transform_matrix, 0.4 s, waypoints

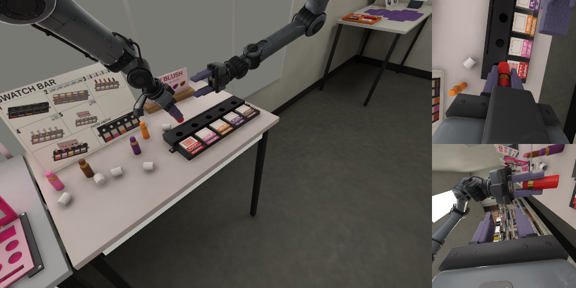R 220 198 235, -1 100 0, 0 0 -100, 46. L 259 274 142, -1 -44 -90, -100 1 0, 26. Base. Camera -345 612 598, 56 -49 -67, -68 -73 -4
right matrix: 1.000 -0.001 -0.008 0.220 0.008 0.001 1.000 0.198 -0.001 -1.000 0.001 0.235; gripper: 0.046
left matrix: -0.011 -1.000 -0.011 0.259 -0.897 0.015 -0.441 0.274 0.442 0.005 -0.897 0.142; gripper: 0.026
base: 0.000 0.000 0.000

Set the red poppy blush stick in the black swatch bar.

right matrix: 1.000 -0.004 -0.009 0.220 0.009 -0.003 1.000 0.198 -0.004 -1.000 -0.003 0.235
left matrix: -0.008 -1.000 -0.002 0.276 -1.000 0.008 -0.022 0.266 0.022 0.002 -1.000 0.096; gripper: 0.000
base: 0.000 0.000 -0.001
